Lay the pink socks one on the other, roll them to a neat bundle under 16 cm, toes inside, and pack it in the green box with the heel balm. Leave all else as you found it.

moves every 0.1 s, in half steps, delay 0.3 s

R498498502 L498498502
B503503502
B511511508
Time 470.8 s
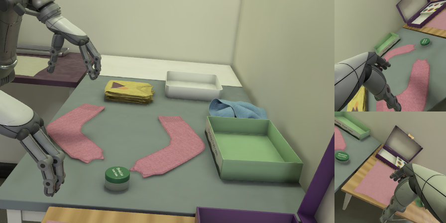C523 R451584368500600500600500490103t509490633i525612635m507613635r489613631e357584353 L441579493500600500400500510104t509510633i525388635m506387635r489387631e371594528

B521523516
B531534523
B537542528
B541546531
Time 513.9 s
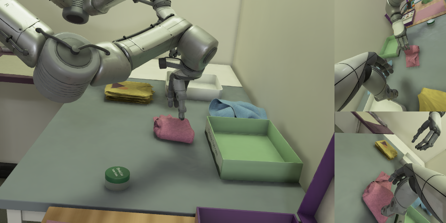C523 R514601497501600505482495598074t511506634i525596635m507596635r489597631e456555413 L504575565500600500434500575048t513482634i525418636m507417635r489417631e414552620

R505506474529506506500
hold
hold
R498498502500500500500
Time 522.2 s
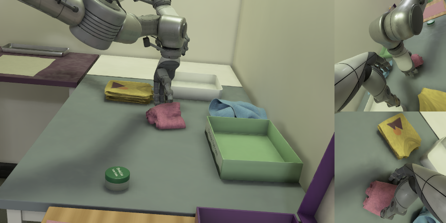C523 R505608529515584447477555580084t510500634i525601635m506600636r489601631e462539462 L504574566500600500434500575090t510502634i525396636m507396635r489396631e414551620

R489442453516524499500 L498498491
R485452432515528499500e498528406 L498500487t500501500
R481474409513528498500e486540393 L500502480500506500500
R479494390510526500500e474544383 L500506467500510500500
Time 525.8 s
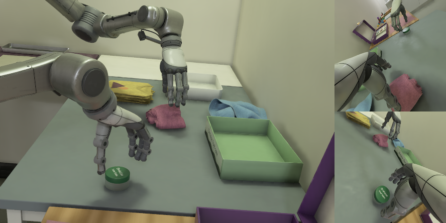C523 R482607426500600500567500574080t511503634i525598635m507600635r489600631e396555354 L508601519500600500469500595102t509509633i525393637m507388635r489388631e432562593

R496534501t502511500i500489500m500489500r500489500 L495550503t501496500m500505500r500505500
R498520500t502510500i500499500m500489499r500490500 L498528502t501496500i500491498m500505500r500505500
R498508500t500502500i500499500m500500499r500495500 Lt501496500m500505500r500505500
R498502502t500513498i499492499m500499499 Lt501496500m500505500r500505500
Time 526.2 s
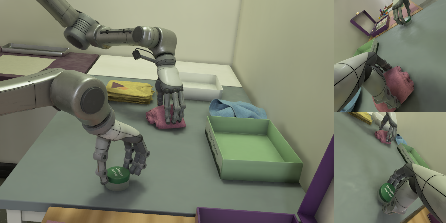C523 R481615427500600500567500574054t513515634i525585635m507587636r489587631e395559357 L506615521500600500461500592090t510502634i524397637m507395635r489395631e425569591

Rt502525495i499485498m500495499 L498500500t501495500m500505500r500505500
Rt502529493i498483497m500492498 Lt501495500m500505500r500505500
R500500502t502530492i498480496m500489498 Lt501495500m500505500r500505500
Rt502529492m500488498r500496500 Lt501495500m500505500r500505500
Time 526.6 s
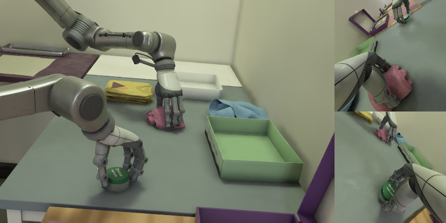C523 R481617427500600500567500574048t513519634i525583635m507584635r489580631e394560358 L506618521500600500462500592086t511498634i524390636m507401635r489402631e424570590

Rt502529492 L500500502t501495500m500505500r500505500
Rt502530492m500489498 Lt501495500m500505500r500505500
Rt502529493 Lt501495500m500505500r500505500
Rt502528493i498481496m500490498 Lt501495500m500505500r500505500
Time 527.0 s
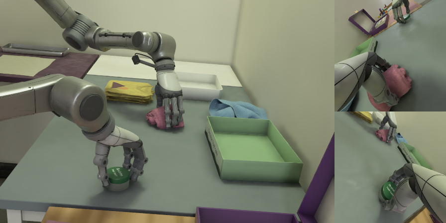C523 R481617427500600500567500574046t514520634i525582635m507583635r489578631e394560358 L506618521500600500462500592078t511493634i524390636m507407635r489408631e424570590

Rt501527494i498482497 L498500502t501495500m500505500r500505500
Rt501525494i498483497m500491498 Lt501495500m500505500r500505500
Rt501524494i498484497 Lm500505499r500505500
R498502500t501524495m500492498 Lt501496500m500505499r500505500
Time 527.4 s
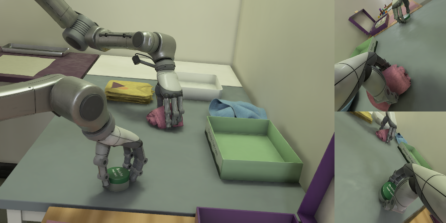C523 R481617427500600500567500574046t514520634i525582635m507583635r489576631e394560358 L506618521500600500462500592071t512488634i524390636m507412636r489414631e425570590

Rt501523495 Lt501496500m500505500r500505500
Rt501524495 Lr500505500
Rt501524495 Lt501496500m500504500r500505500
Rt501525494 Lm500505500r500505500
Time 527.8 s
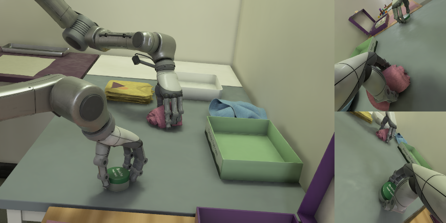C523 R481617427500600500567500574046t514520634i525582635m507583635r489576631e394560358 L506618521500600500462500592065t513485634i524390636m507418635r489420631e424570590

R498500502t501525494 Lm500505500r500505500
Rt501526494m500491498 L498498500t501497500m500505500r500505500
Rt501526494i499483497 Lm500505500r500505500
Rt501526494 Lt501496500m500505500r500506500
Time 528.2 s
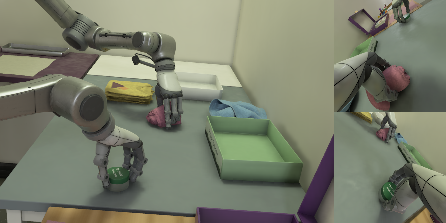C523 R481617427500600500567500574046t514520634i525582635m507583635r489576631e394560358 L506618521500600500462500592061t513483634i524390636m507422635r489426631e424570590

Rt501526494 Lm500506499r500506500
Rt501526494 Lm500506499r500506500
R498498502t501526494 L498496502t501496500m500505500r500506500
Rt501526494 Lm500505500
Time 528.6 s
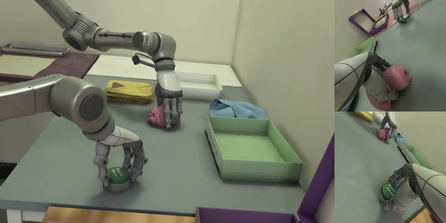C523 R481617427500600500567500574046t514520634i526582635m507583635r489576631e394560358 L506618521500600500462500592057t513481634i524390636m507427636r489432632e424570590

R498496502t501526494 L498496502m500505500
R498490502t501525494 L498490502t501496500m500506499
R498478500t501525494i498484497 L498478502m500506499
R498454500t501525494m500492498 L500454500t501495500
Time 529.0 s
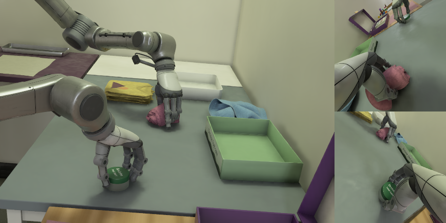C523 R481617427500600500567500574046t514520634i526582636m507583635r489576631e394560358 L506618521500600500462500592053t514480634i524390636m507432636r489437632e424570590

R498432500t500525494 L498430500t501495500
R498420502t500525494 L498418502t501495500
R498420502t500525494m500491498 L497418504t501494500
R500420502t500525494i498486497r500496499 L500418502t501494500
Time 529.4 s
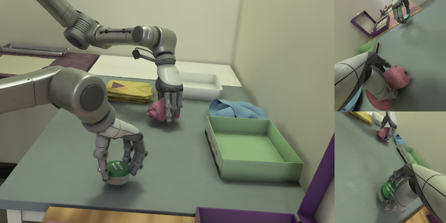C523 R481611427500600500567500574046t514520634i526582636m507583635r489576631e395558356 L506612521500600500462500592050t514479634i524390636m507436636r489438632e425569591

R498426502t500525494 L498424502
R498450502t500524494e516482493 L500448502t501492498i500502500r500481499e516486499
Rt500525494r500499500 Lt502480495i500509502m499507497e507496495
Rt500525494 Lt503469490i500515503m499511495
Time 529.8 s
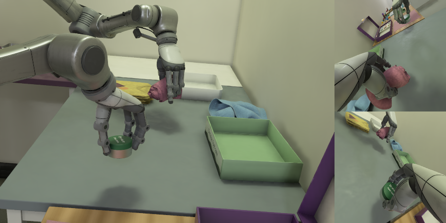C523 R481595427500600500567500574046t514520634i526581635m507584635r489575631e398551352 L506595521500600500461500592048t514477635i524390636m507436636r489438632e429564595

Rt500525494 Lt503471490i500512502m499512495
Rt500525494 Lt502477492
Rt500524494 Lt501480493i500502500r500501500
Rt500524494 Lt501481493m500515494
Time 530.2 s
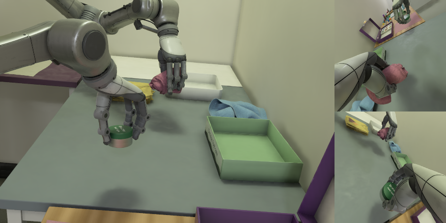C523 R481591427500600500567500574046t514520634i526581635m507584635r489575631e399548351 L506591521500600500462500592028t516464632i524406639m506435636r489419631e431562595

Rt500524494 Lt501481492i500500499
Rt500524495 Lt501481492i500499499m500516494r500501500
Rt500524495 Lt501481492i500498499
R511498506t500525495 L505498495500494500500t501481492i500497499
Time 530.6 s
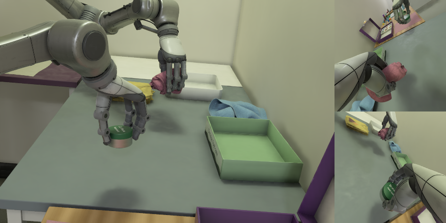C523 R481591427500600500567500574046t514520634i526581635m507584635r489575631e399548351 L506591521500600500462500592022t517461632i524413640m506434637r489420631e431562595

R534496515t500524494 L519498487498484498500t501481492i500497499m500517493r500501500
R557496523t500524494 L535498478497474495500t501481492i500497499
R574496529t500524494 L544498472495468493500t501481492i500497499
R580496530t500524494 L547496466496464491500t501481492i500497499
R582494530t500524495 L549496467496462491500t501481492i500497499
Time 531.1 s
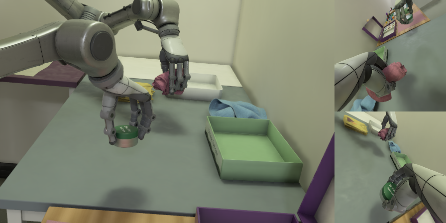C523 R486591429500600500567500574046t514520634i526580635m507584635r489575631e402549352 L509591519501600499455501589021t517461631i524414640m506433638r489421631e431562593

R581494532t500524495 L549496467496462489500t501481493i500497499
R581494532t500524495 L549496467496462489500t501481493i500497499
R581494532t500524494 L549496467496460491500t501481492i500497498
R581494532500502498500t500524494 L550496465496460491500t501481492
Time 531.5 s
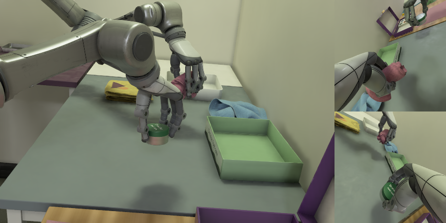C523 R503591434499600500567501574046t514520634i526580635m507584635r489575631e417551360 L520591512506600497435506575021t517461631i523414640m507433638r489421631e433566585

R581494532t500524494 L550496465496462489500t501481492i500499498
R581496532t500524495i497486497 L550496465496462489500t501481492m499519492r500502500
R579496532t500524495 L547496466496462491500t501480492i500501500m499520492e521492443
R581494532t500524495 L547496466496462491500t501480492r500502500e532476459
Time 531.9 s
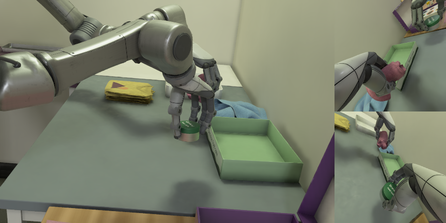C523 R520590440499600500567501574046t514520634i526580635m507584635r489575631e431551370 L530590505512599496417512555021t517459631i523413638m507433638r489421631e435569572

R582494530t500525494 L549498467496462489500t501481492e537466466
R581496532t500525494r501500500 L551498467496462489500t501481492i500502499m499522491r500502500e537466456
R579504532t500525494 L552504465494462491500t501481492e531472437
R576518529498502498500t500525494 L554514464496466491500t501481492e526474419
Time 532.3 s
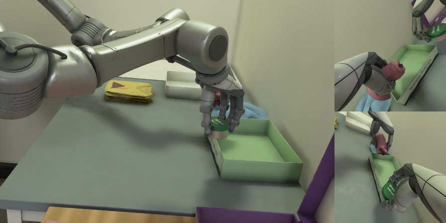C523 R537590447499600500567500574046t514519634i525580635m507583635r489575631e445549382 L541590498519598497407519531020t517458631i523413638m507432639r489423631e439568561

R568536525t499525494r500499500 L554530464496470491500t502474490i500507498m498527490r500504500e519472410
R559552522t499525494 L550548465497474493500t502474490r500507500
R542562516t499525494 L536560472499482496500t502474490e515466423
R520568510t499525494 L519566485t503472488i498504499r499507500e515472454
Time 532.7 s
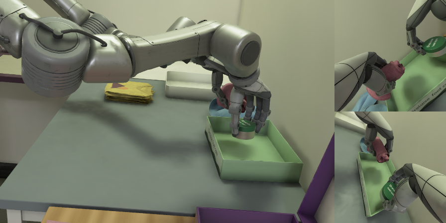C523 R554593452499600500568501574046t514520634i525581635m507583635r489575631e456544397 L553592490525597500403525507018t517458631i523415637m507432640r489425631e446562549

R503566505t499525494 L506562499t503471488e510480478
R496558501t499525494 L499556504498498498500t503471487i499504499e507484483
R494548501t499525494 L495546503t503471487i499505499r500504499e504486480
R496538501t499525494 L497536504t503471487e502488478
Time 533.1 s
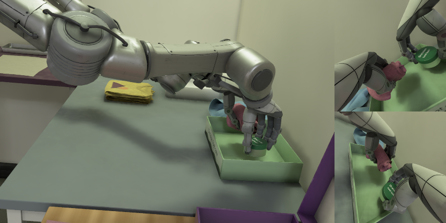C523 R562606455499600500568501574046t514520634i525581635m507583635r489575631e463543412 L560605485527596502404527497016t517458633i525419635m512432641r489430632e449556535

R496522501t499525494 L498520502t503471487
R496508501t499525494 L496508501t503471487i498504499r500504499
Rt499525494 Lt503472488m494527488
Rt499525494 Lt503472488
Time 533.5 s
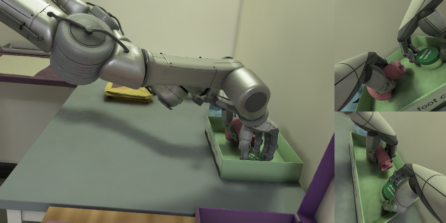C523 R562616455499600500568500573046t514520634i525580635m507583635r489575631e463545418 L560615485528596501404528496016t517457633i526419635m512432642r488431632e449554533

R494500501t499525494 L497498504t503472488
Rt499525494 Lt503473488i499503499m494526488r501505499
Rt499525494 Lt503473489i499503500
Rt499525494 Lt503474489
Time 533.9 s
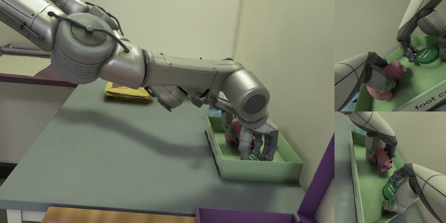C523 R562616455500600500568500573046t514519634i525580635m507583635r489575631e463545419 L560615485527596501404527496016t517457634i525419635m512432642r488432632e449554532

Rt498525494 Lt503474489r500506498
Rt498525494 L495498505t503475489
Rt498525494 Lt503476490i500502500m496526489
Rt498525494 Lt503476490
Rt498525494 Lt502477491
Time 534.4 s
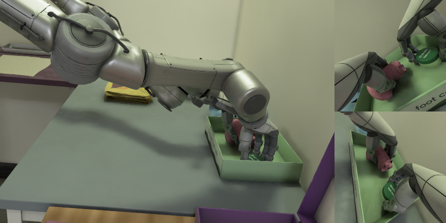C523 R562616455500600500568500573046t514519634i525580635m507583635r489575631e463545419 L560615485527596501404527496016t517457634i524419635m509431642r489433632e449554532

Rt498525494 Lt502477491i500502499m501524489
Rt498525494 Lt502477490
Rt498525494 Lt502477490
Rt498525494 Lt502477491
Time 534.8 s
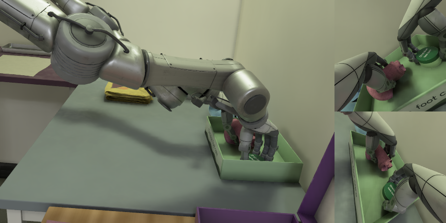C523 R562616455500600500568500573046t514519634i525580635m507583635r489575631e463545419 L560615486527596501404527496016t517457634i524418636m504433642r489435631e449555532

Rt498525494 Lt502477490
Rt498525494 Lt503476490
Rt498525494 Lt503476490
Rt499513498i499493499m500495499 L496498501t502481493i500501500m500520491r500501499
R494498501t500499500i500499500m500499500r500499500 L493502503t498504500i500494501m501497498r500488501
Ri500501500m500501500r500501500 L493504503t495529501i500487501m501480496r500478501e502492498
L493502503t494536500i501486500m500474494r500475500e506492501
Rt500501500i500501500m500502500r500502500 L495498503t494536497m499476494r500482499e504490499
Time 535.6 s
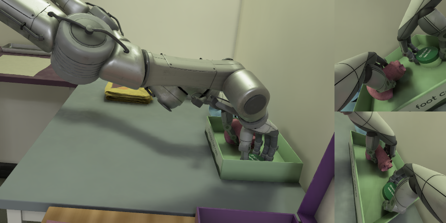C523 R562616455500600500568500573047t513519634i525581635m506583635r489575631e463545419 L560615485527596501404527496017t517457634i524417635m506432642r488433632e449555532

R496494501t500500499i500501500r500502500 Lt495531496r500488499
R496492501t499496500i500505500m500505500r500505500 L493504505t496528496i500499500m500495499
R496490501t499492500i499510500m500507500r500511500 Lt496524497
R496488501t499494501i500507500m500505500r500513500 Lm500501501
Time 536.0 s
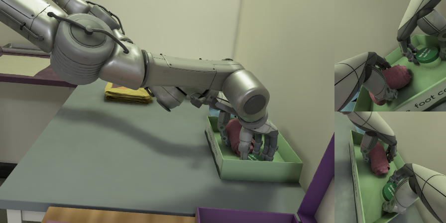C523 R562617455500600500568500573051t513517634i525582635m507585635r489577632e463545418 L560615485528596501404528496066t513485634i525403636m506404635r488406632e450554534

R496488501m500501500 L495506505
R495488503t500501500 Lt498515497
R495488503t500501500 L495506505
R498486502 Lt498511498
